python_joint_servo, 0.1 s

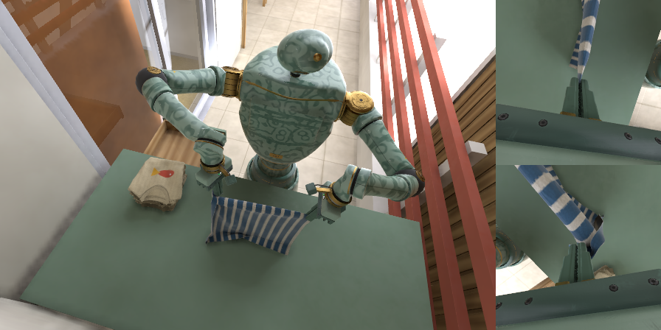R joints 129 39 -110 106 135 -90 22, 494 -151 1060, 12 11 -99, 92 -39 7, 2. L joints 86 41 -54 108 -133 123 110, 496 153 1058, 12 -31 -94, -99 -1 -13, 3. Torso joints 286. Base. Camera 886 12 1811, -57 -11 -82, -25 97 5
right.servo_j([2.257, 0.673, -1.913, 1.848, 2.363, -1.567, 0.379])
right.gripper.move(0.002)
left.servo_j([1.494, 0.719, -0.949, 1.880, -2.322, 2.139, 1.919])
left.gripper.move(0.003)
torso.move(0.286)
base.move(0.000, 0.000, 0.000)

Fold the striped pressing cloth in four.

right.servo_j([2.305, 0.657, -1.935, 1.807, 2.398, -1.572, 0.507])
right.gripper.move(0.000)
left.servo_j([1.542, 0.712, -0.952, 1.837, -2.311, 2.157, 1.884])
